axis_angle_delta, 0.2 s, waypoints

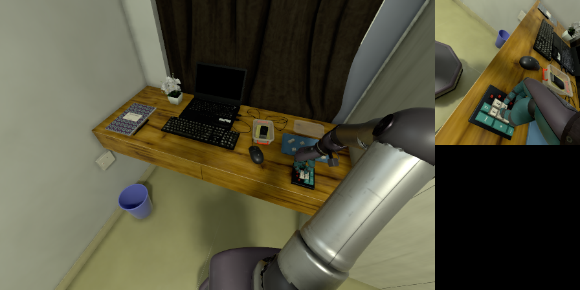R 473 -214 41, -9 -22 -97, 37 90 -24, 2, tips 16 34 124, 16 58 125, 7 44 66, -10 41 59, -22 40 53. Base. Camera 21 153 694, 68 1 -74, 1 -100 0

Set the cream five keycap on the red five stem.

position: 0.0 0.0 0.0; gripper: 0.0; thumb: 0.0 0.2 0.0; index: 0.0 -0.1 0.0; middle: 0.0 0.0 0.1; ring: 0.0 0.0 0.1; little: 0.0 0.0 0.0
base: 0.0 0.0 0.0
